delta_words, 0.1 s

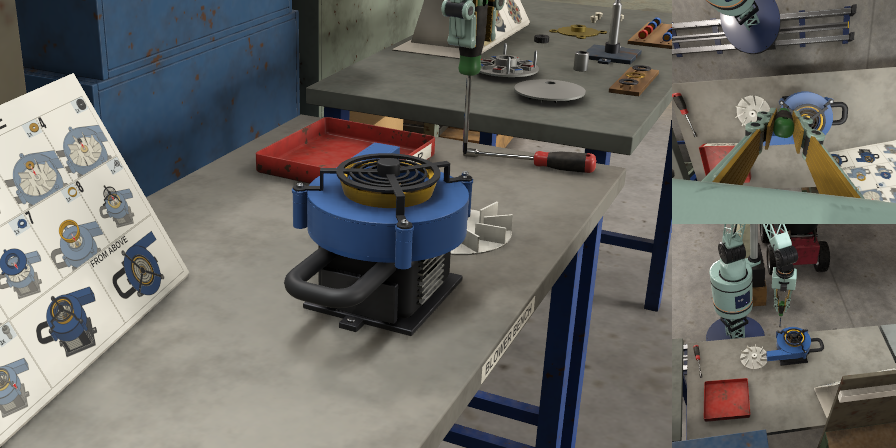R 164 256 1182, 1 100 0, -64 1 -77, 30. Base. Camera 603, 0 40 92, 100 0 0

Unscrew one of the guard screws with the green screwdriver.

R left 6 up 5 near 9 cw 20 close 30 B500500500
